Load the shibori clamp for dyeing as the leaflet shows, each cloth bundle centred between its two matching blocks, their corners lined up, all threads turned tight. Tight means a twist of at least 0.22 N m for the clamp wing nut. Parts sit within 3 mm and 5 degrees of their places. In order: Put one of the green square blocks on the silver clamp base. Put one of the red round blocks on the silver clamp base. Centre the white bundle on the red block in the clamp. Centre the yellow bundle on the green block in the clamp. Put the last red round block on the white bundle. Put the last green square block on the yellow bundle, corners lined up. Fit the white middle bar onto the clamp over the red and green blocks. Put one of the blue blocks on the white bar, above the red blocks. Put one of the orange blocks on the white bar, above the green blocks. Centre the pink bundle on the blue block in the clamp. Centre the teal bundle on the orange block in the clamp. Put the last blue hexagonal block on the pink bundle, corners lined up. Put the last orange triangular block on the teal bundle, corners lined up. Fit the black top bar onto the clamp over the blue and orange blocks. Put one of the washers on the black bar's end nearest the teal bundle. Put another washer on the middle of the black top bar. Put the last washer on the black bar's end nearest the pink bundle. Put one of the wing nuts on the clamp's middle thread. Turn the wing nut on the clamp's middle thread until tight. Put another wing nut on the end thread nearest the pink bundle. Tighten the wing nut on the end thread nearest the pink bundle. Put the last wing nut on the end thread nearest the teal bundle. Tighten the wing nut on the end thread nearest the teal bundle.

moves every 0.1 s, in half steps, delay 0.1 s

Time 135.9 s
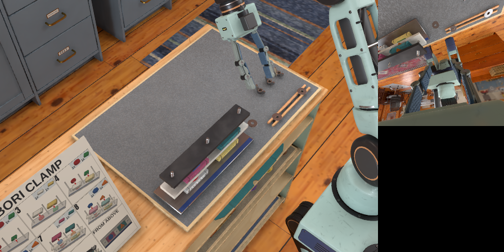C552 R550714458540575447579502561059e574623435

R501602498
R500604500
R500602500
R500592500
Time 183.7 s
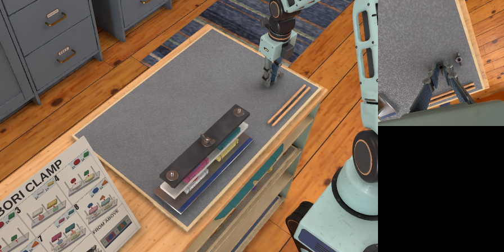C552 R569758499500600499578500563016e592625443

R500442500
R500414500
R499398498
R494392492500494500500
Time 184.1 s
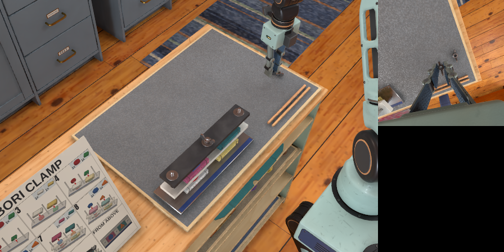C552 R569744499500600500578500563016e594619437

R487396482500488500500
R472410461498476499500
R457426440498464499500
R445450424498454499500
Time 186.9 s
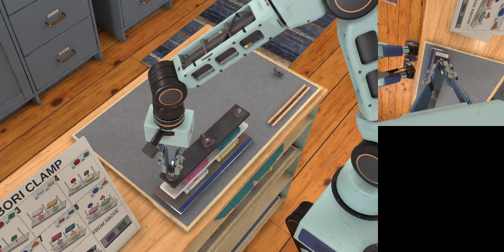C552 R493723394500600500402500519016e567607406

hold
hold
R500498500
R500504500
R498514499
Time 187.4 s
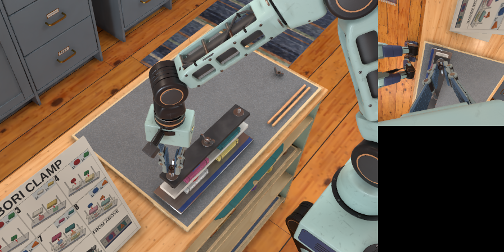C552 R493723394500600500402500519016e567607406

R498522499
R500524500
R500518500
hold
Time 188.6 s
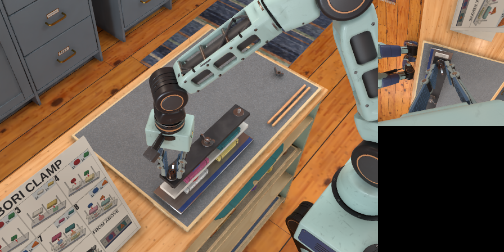C552 R493727395500600501402500519024e565609407

R509492546
R508494536
R503498518
R499500502500500500500
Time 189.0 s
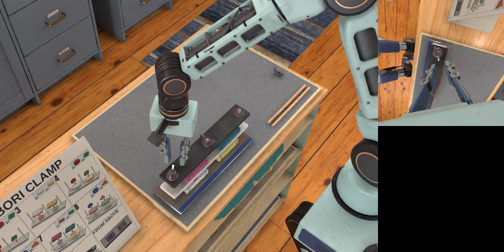C552 R495726403500600500402500519024e569608410

R500500500
hold
R500500500500500500476
hold
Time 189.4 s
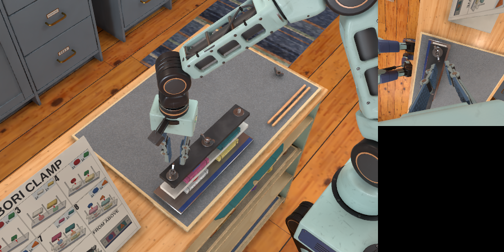C552 R495726403500600500402500519024e569608410

hold
hold
hold
hold
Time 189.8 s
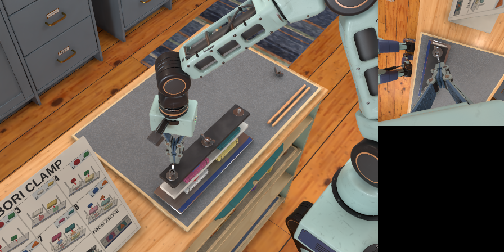C552 R495726403500600500402500519000e569608410

R485502500
R462504501
R457504496
R475504485
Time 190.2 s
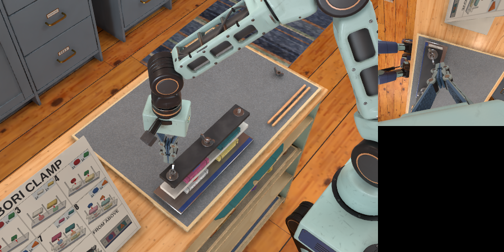C552 R490727403500600500402500519000e566610411

R505500483
R534500491
R552500492
R561500482
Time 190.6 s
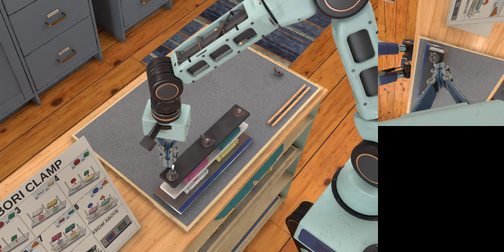C552 R492727401500600500402500519000e565610410

R548500458e527480479
R510500428
R476500431
R453500459
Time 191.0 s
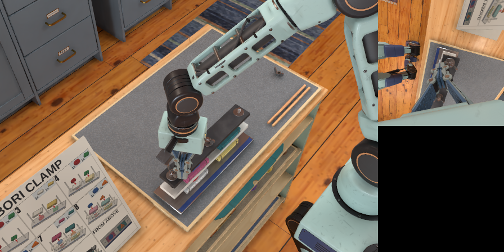C552 R499727390500600500402500519000e570606405

R442502493
R436502519
R452500544
R491500572
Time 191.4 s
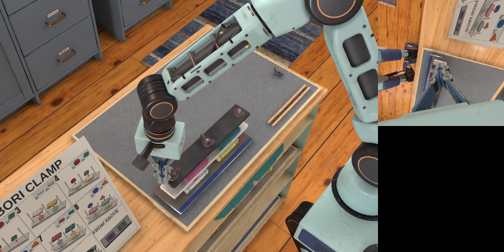C552 R487727390501600500402501519000e561611407

R525500572
R547502541
R557502504
R563502483
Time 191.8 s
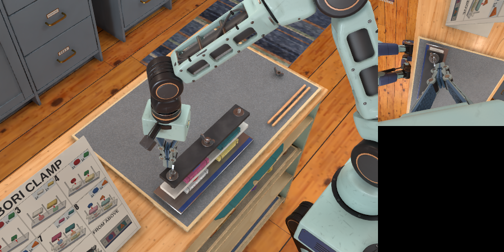C552 R492727401500600500402500519000e565610411

R548500458
R510500428
R476500426
R453500459
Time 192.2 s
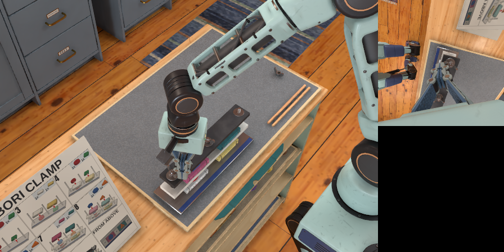C552 R499727390500600500402500519000e570606405

R441500495
R436502519
R452502542
R489502574
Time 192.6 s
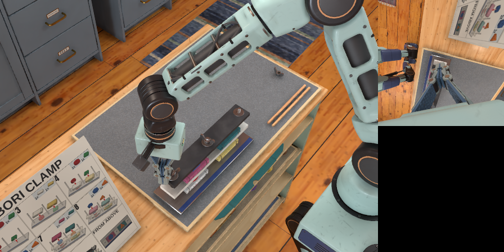C552 R487727390501600500402501519000e561611407

R524500574
R547500541
R558500502
R564500481e542472483
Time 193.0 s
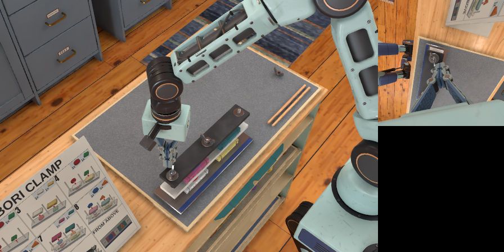C552 R492727401500600500402500519000e565610411

R550500458
R510500430
R475502428
R452502457
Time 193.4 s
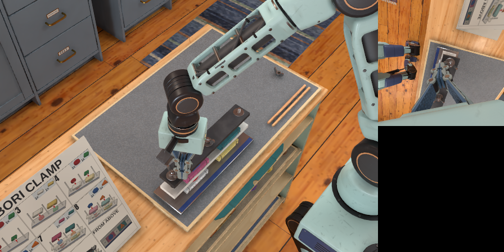C552 R499727390500600500402500519000e570606406

R443502496
R436502519
R452500542
R490500572
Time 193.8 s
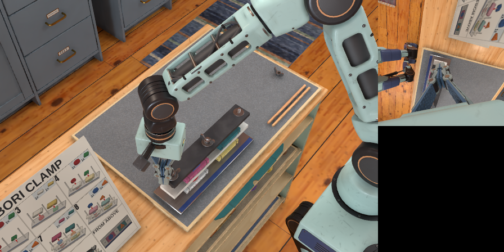C552 R487728390501600500402501519000e561611407

R523500571
R547500541
R557502504
R564500481
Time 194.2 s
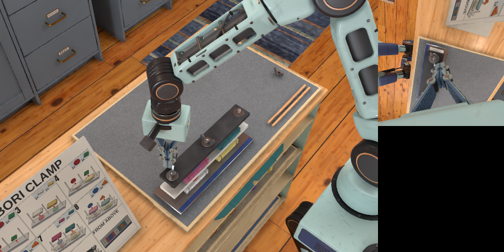C552 R492728401500600500402500519000e565611411

R548500458
R510500428
R476502426
R454500457
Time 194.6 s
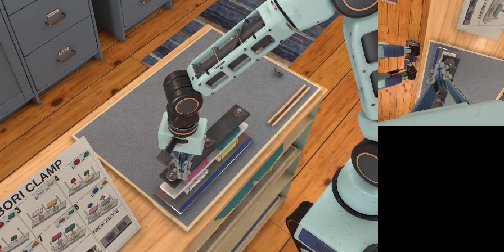C552 R499728390500600500402500519000e570606405

R441500495
R436502519
R452502544
R489502574
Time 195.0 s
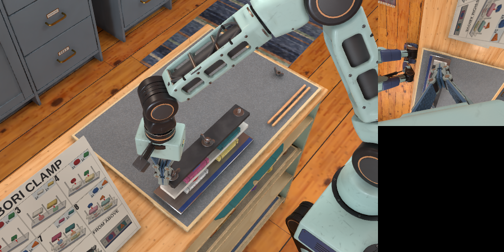C552 R487728390501600500402501519000e560611407

R524500574
R548500543
R564502510
R574506488
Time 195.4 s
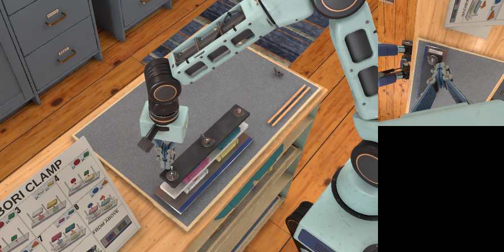C552 R491727400499600500402499519000e564611411

R564508465
R523506434e495496482
R491496431
R490486447
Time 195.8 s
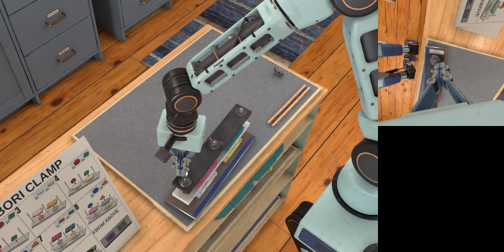C552 R499728393500600502402500519000e570606406

R485476487
R472476525
R472488540
R483496522
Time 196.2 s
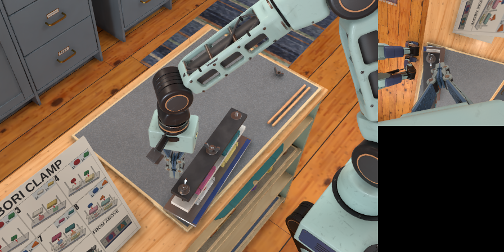C552 R494724393500600500402500519000e568607406

hold
hold
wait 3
R500502500
hold
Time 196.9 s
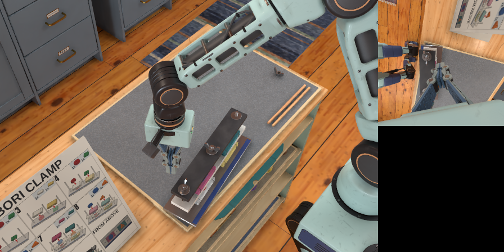C552 R493723394500600500402500519000e567608408

hold
hold
R500500500500500500534
hold
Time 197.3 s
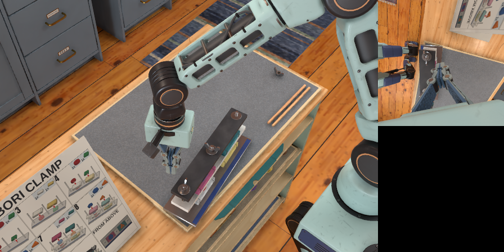C552 R493724394500600500402500519000e567608408

hold
hold
hold
hold
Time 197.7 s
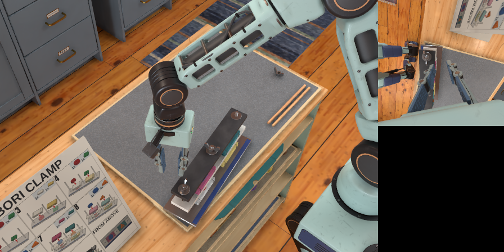C552 R493724394500600500402500519034e567608408

R500506500
R501516498
R501522498
R500522500
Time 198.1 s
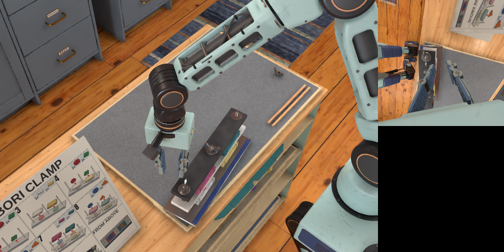C552 R493726394500600500402500519034e566609408

R500516500
R500508500
hold
hold
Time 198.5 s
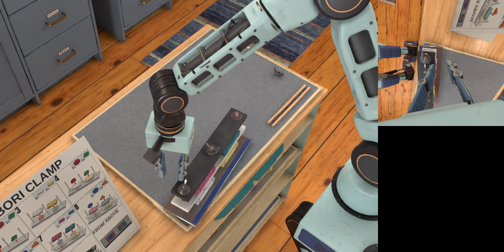C552 R493729394500600500402500519034e565610409

R499500502500500500466
hold
R500500500
hold
hold
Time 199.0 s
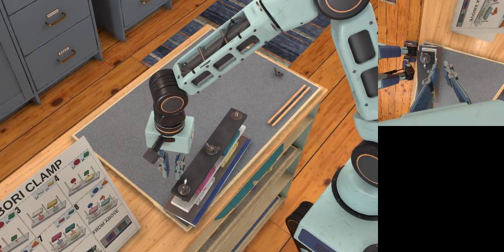C552 R493729394500600500402500519010e565610409

hold
R500500500500508500500
R500500500500546500500
R500500500500586500500
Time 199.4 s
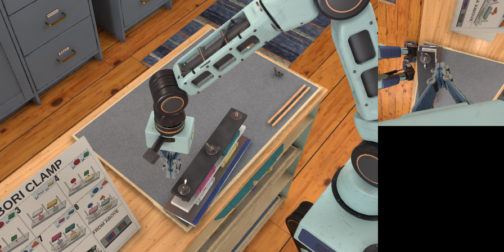C552 R493729394500600500402500521000e565610409

R500500500500608500500
R500500500500610500500
R500500500500610500500
R498498499500610500500
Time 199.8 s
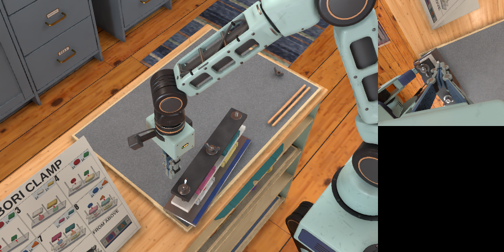C552 R493729394500600500441500581000e564607402

R500498500500610500500
R500500500500602500500
R501500498500564500500
R500500500500524500500
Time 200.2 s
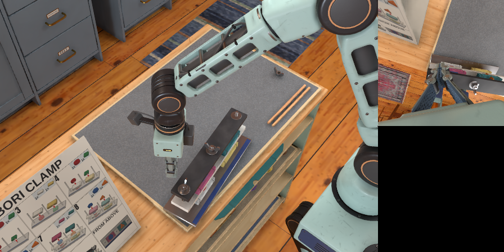C552 R493729394500600500517500599000e564606396

R500500500
hold
R500500500500506500500
R500500500500544500500
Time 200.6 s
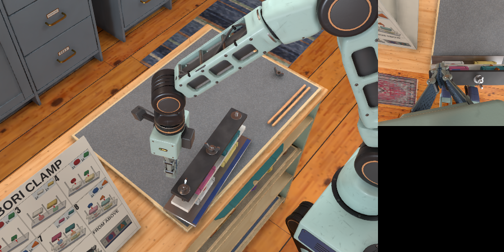C552 R493729394500600500528500596000e563606395

R500500500500586500500
R500500500500604500500
R500500500500608500500
R498500499500610500500
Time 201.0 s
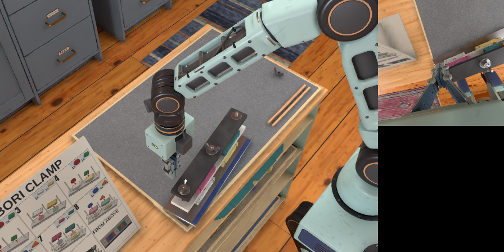C552 R493729394501600500572500569000e563605391

R498500499500608500500
R500500500500608500500
R500500500500602500500
R500500500500562500500
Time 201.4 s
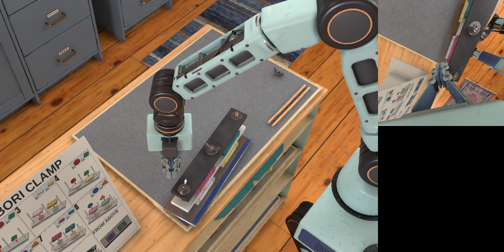C552 R493729394501600500600499494000e562605387

R500500500500522500500
hold
hold
R500500500500536500500e502500501
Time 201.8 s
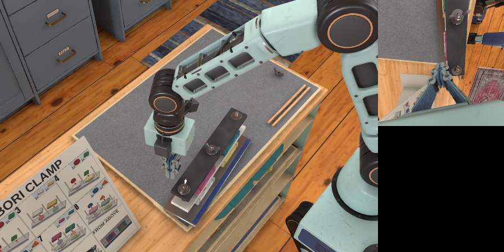C552 R493729394501600500594499466000e562605385

R500500500500572500500
R500500500500586500500
R501500498500588500500
R500500500500586500500
